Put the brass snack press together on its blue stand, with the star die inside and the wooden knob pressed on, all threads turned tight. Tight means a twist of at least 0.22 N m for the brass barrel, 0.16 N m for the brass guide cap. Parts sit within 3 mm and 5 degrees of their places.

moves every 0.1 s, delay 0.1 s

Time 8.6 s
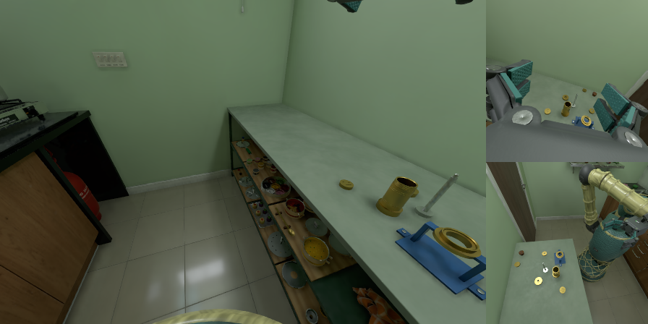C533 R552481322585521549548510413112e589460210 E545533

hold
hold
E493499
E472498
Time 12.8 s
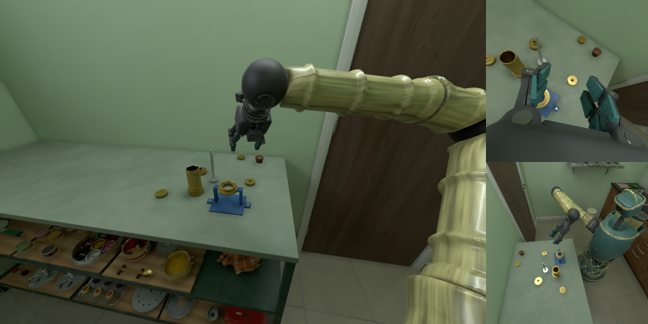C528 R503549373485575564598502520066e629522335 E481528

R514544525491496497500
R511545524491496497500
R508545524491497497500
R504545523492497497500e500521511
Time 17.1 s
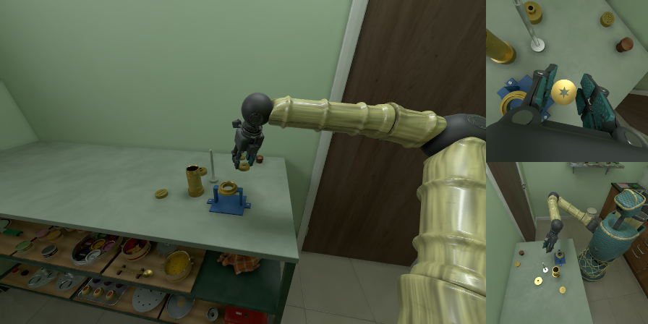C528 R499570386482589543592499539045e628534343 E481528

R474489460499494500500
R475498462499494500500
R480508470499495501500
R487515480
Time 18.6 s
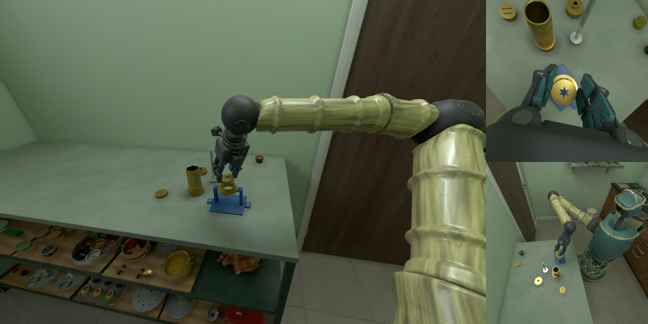C528 R486572366477589540587500549045e619527346 E481528

R499509501
R499507500
R500505499
R500504499
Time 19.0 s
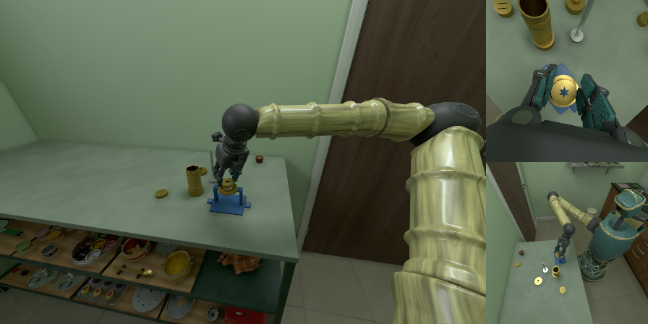C528 R486576367477589540587500549045e619528347 E481528

R500503500
R499502500
hold
hold
R500501500500500500518
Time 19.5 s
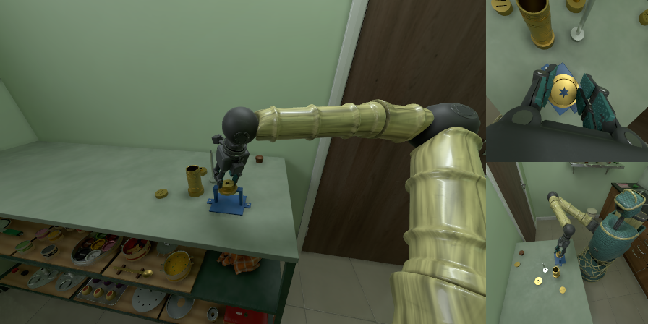C528 R486577366477589540587500549045e619529347 E481528

hold
hold
hold
hold
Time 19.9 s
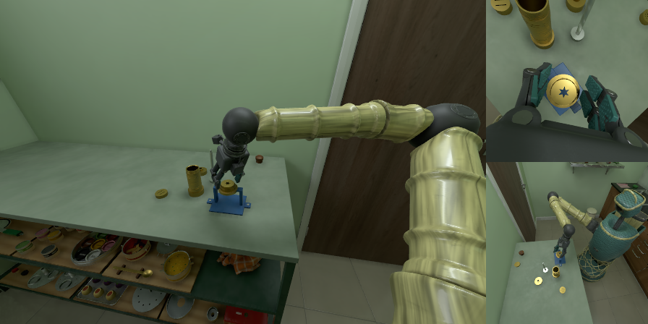C528 R486577366477589540587500549063e619529347 E481528

hold
R499497500
R499492500
R498484500499499499509
R495476501497497498500
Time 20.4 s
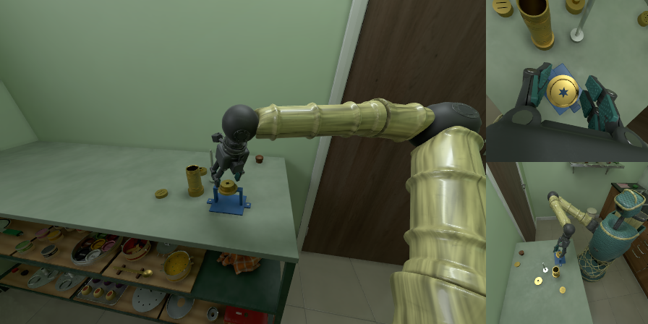C528 R486575367477589540587500549063e619528347 E481528

R488474504494494496500
R480476508492492494500
R472481512490490493500e465491516
R467487514490489493500
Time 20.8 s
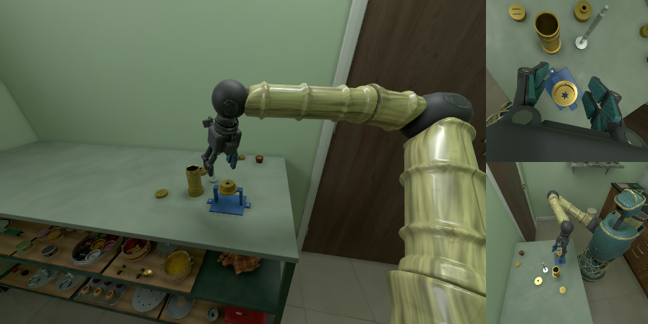C528 R480565369480594529582499557072e612523348 E481528

R466495516490489492500
R466499516491489491500
R465504515491489491500
R467507514492490491500
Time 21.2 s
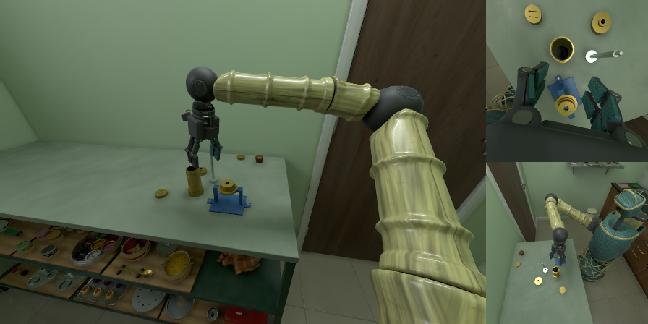C528 R465562375489599511571500571072e593520356 E481528

R471511513493491492500
R477513510495493494500
R485512507497496496500
R493507503
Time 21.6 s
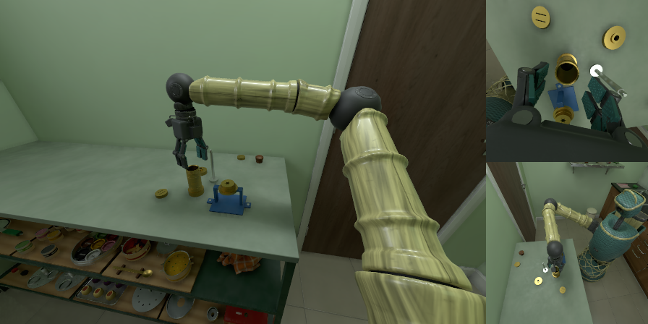C528 R454567380499600500562500579072e574521362 E481528

R498503500
hold
hold
hold
hold
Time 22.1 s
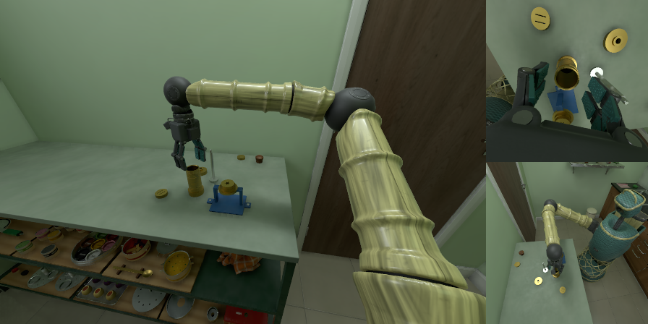C528 R453568381500600500561500579072e571522363 E481528

hold
R500504499
R500510498
R501518499e503511506
R501524500e503513507
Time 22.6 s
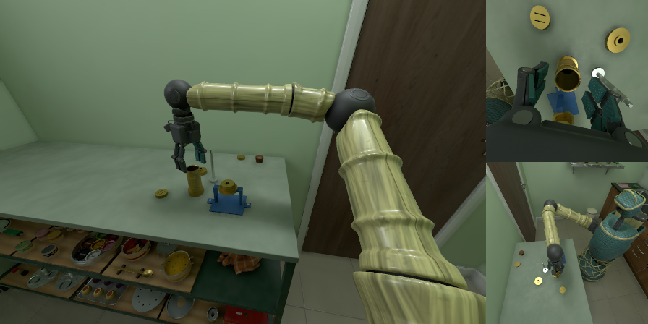C528 R453571380500600500561500579072e571522363 E481528

R500524500
R499520499
R499514499
R500509500
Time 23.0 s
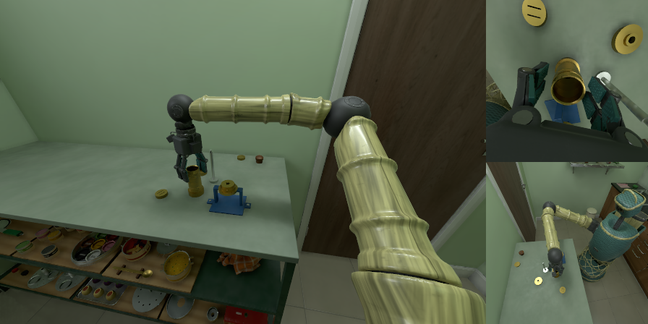C528 R453581380500600500561500579072e572527365 E481528

R501504500
R500501500
hold
R499500500500500500468
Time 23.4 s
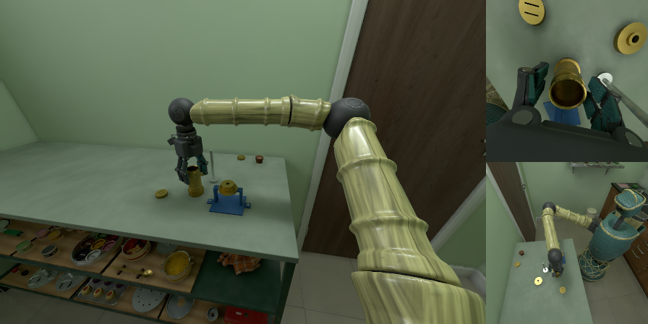C528 R453583381500600500561500579072e572528366 E481528

hold
hold
hold
hold
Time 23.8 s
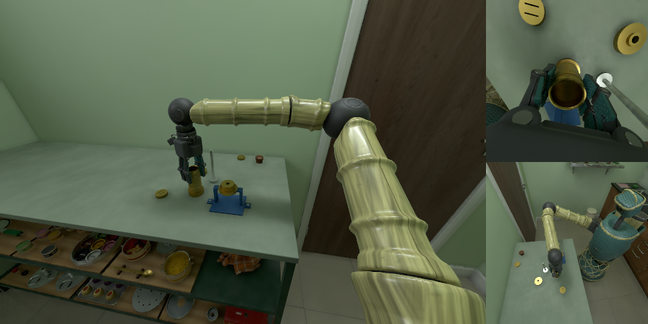C528 R453583381500600500562500579049e572528366 E481528

hold
R500495499
R500488499500499500500
R501476499500498500500
R504466497500496500500
R511457494500493500500
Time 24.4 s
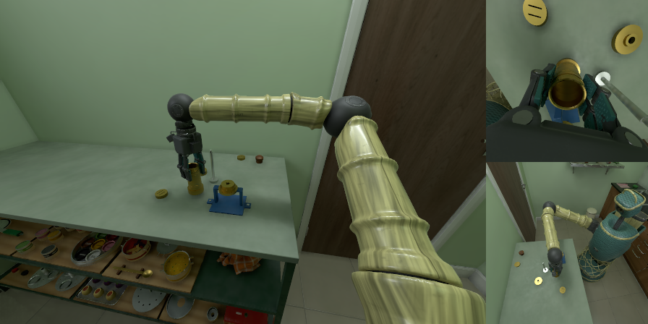C528 R453578380500600500560500580049e572526365 E481528

R518455491500490500500
R526458487500489500500e522492490
R532464484500489500500
R537471482500489500500
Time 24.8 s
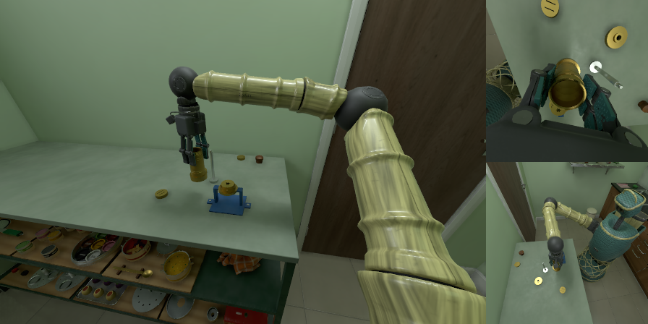C528 R461560377499600500549500587049e579521361 E481528

R541476480500489500500
R542486479500489499500
R540495480499489499500
R530507484499492499500
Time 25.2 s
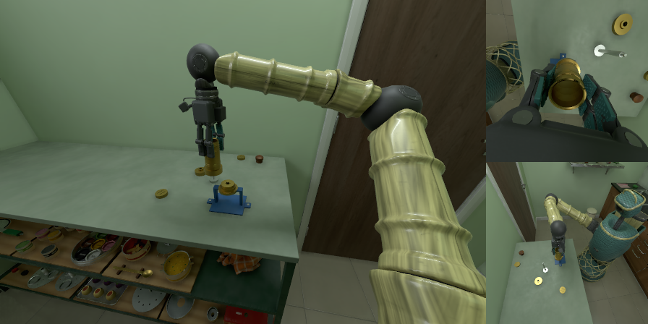C528 R477551369499600501534499594049e594520355 E481528

R521515489499495500500
R510513495e512512501
R503506498500499500500
hold
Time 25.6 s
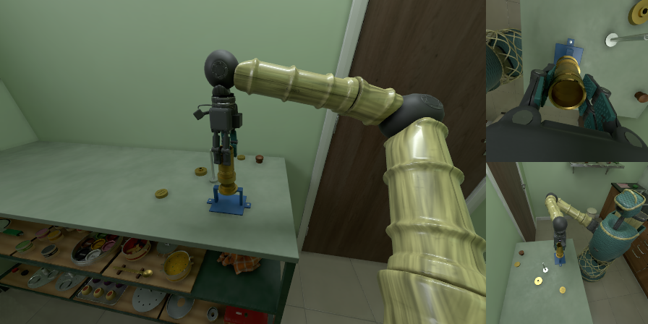C528 R487555364499600500526500597049e604525354 E481528

hold
hold
R500499500
hold
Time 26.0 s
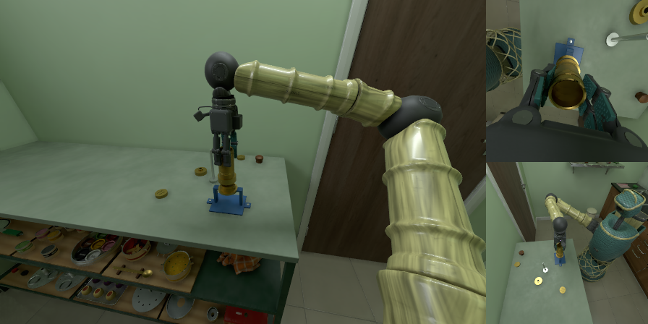C528 R487556364499600500526500597049e604526354 E481528

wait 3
R500503500
R500507500
R500510499
R500509499
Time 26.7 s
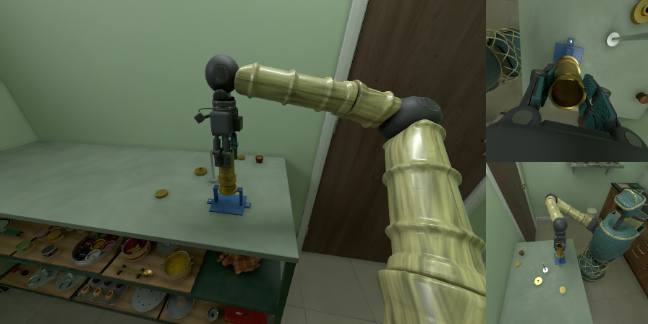C528 R487558364499600500526500597049e605526354 E481528

R500507499500500499500
R500505500
R499504500
R500503500
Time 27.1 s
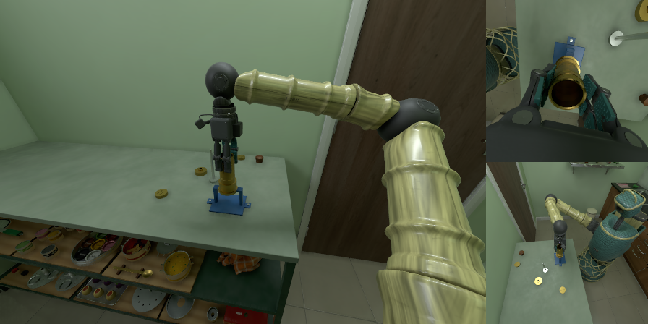C528 R488561364500600500526500597049e605527354 E481528

R500503499
R500503499
hold
hold
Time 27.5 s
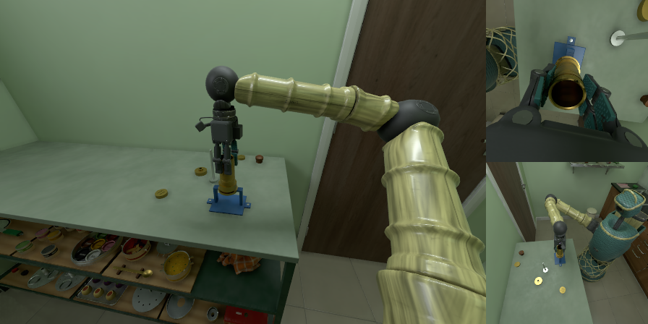C528 R488563364500600500526500597049e605528355 E481528

R500500500500513500500
R500500500500527500500
R500500500500540500500e502490494
R500500500500548500500
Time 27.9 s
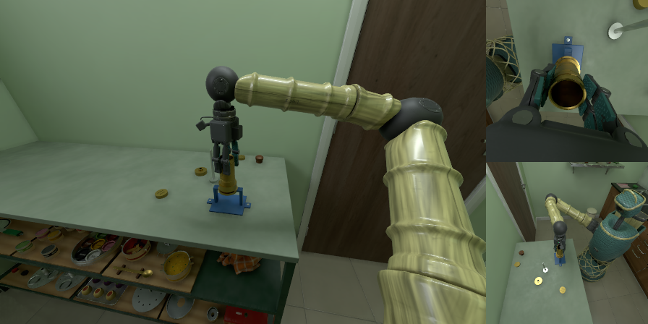C528 R487563364500600500544500590049e605526354 E481528

R500500501500551500500
R500500501500552500500
R501500501500552500500e502485489
R501500501500552500500
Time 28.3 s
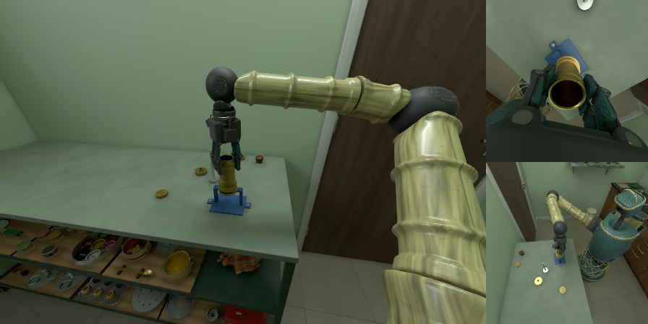C528 R487563364500600500593500537049e606519350 E481528

R501500501500552500500
R502500501500552500500
R502500501500552500500e501483487
R502500501500551500500
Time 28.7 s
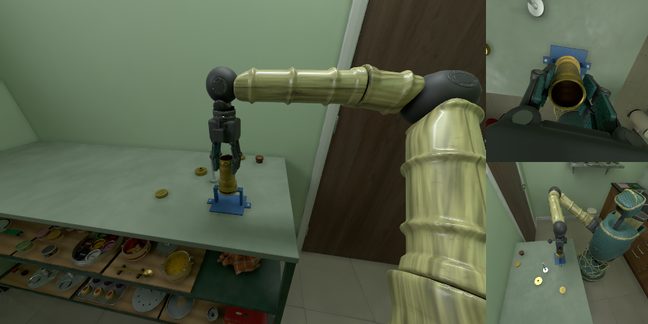C528 R487563364500600500592500462049e606511344 E481528

R502500501500543500500
R503500501501534499500
R503500501501520499500
R503501501500505499510
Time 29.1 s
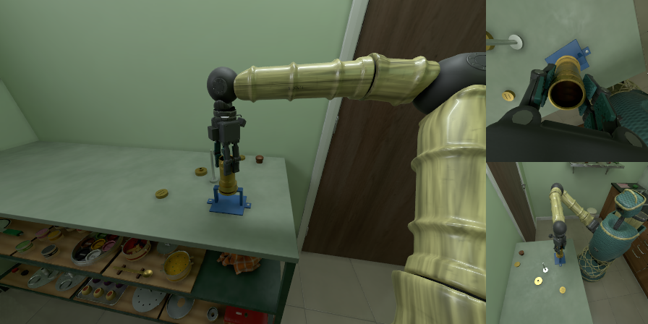C528 R487563364499600500551500414049e605505339 E481528

R503501501500488499500e501507505
R501500500501474499500
R499500499501461500500
R498500499500452500500e502519515
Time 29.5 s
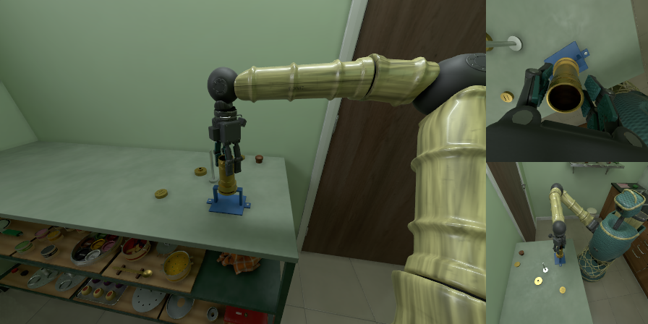C528 R488563364500600500562500421059e605506340 E481528

R500500500500449500500
R499501500500449500500
R499500499501449500500e500519513
R499500500501449500500
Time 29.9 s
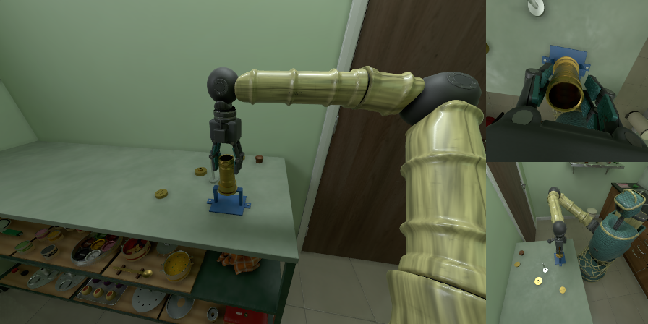C528 R488564364500600500599500483059e606514346 E481528

R500500500500448500500
R500500499500448500500e499518512
R499500499500448500500
R499501500500449500500
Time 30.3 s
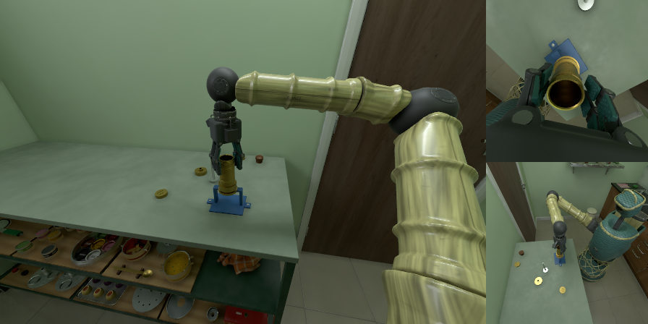C528 R488563364499600500583500556059e606522351 E481528

R499500500500449499500e498516510
R499499499500448500500
R499500499500448500500e497518510
R500500499500449500500
